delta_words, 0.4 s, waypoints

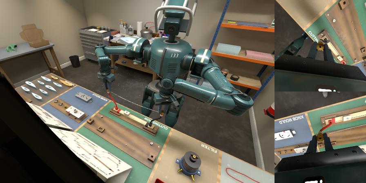R -200 530 708, 0 100 -1, 86 0 -51, 22. L 152 531 497, 0 100 0, -99 0 -14, 22. Base. Camera 740, 1 62 79, 100 -1 0

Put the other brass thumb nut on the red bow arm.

R down 2 cw 51 close 22 L left 1 down 1 cw 50 close 22 B500500500
